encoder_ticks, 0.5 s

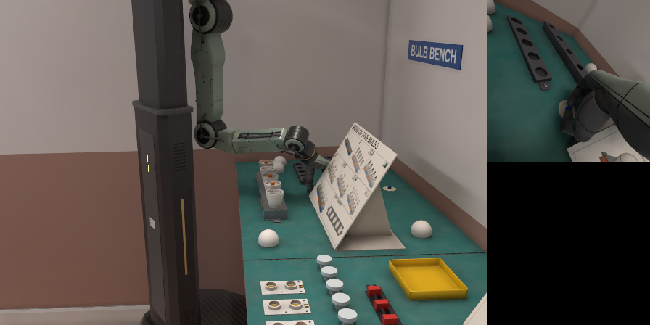R joints 62 -8 107 37 -84 -68, 362 -252 -1, 5 1 -100, 99 11 5, 2, tips 22 39 128, 25 69 131, 8 52 90, -13 48 80. Torso joints 699. Base. Camera -734 -1529 593, 50 82 -28, 85 -53 -2
2756,1956,3267,2469,1097,1278,2,22,39,128,25,69,131,8,52,90,-13,48,80,699,0,0,2048

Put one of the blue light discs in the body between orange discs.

2755,1957,3265,2469,1098,1278,0,23,45,126,26,64,128,8,51,86,-13,48,76,699,0,0,2048
